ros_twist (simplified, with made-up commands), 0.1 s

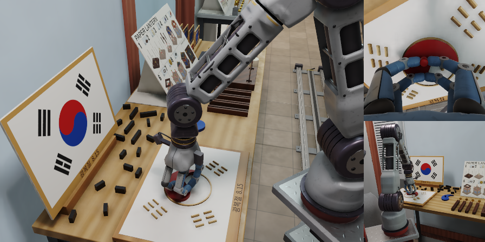R 690 -181 29, 0 0 -100, -90 -43 0, 9, tips 18 -13 130, 18 12 130, -18 6 129, -18 -6 129. Base. Camera 1004 362 666, -41 -72 -57, -87 49 0

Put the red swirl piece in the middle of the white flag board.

twist: {linear: {x: 0.000, y: 0.000, z: 0.000}, angular: {x: 0.00, y: 0.00, z: 0.00}}
gripper: {position: 0.011}
thumb: {thumb_x: 0.000, thumb_y: 0.000, thumb_z: 0.000}
index: {index_x: 0.000, index_y: 0.010, index_z: 0.000}
middle: {middle_x: 0.000, middle_y: 0.010, middle_z: 0.000}
ring: {ring_x: 0.000, ring_y: -0.010, ring_z: 0.000}
cmd_vel: {linear: {x: 0.000, y: 0.000}, angular: {z: 0.00}}
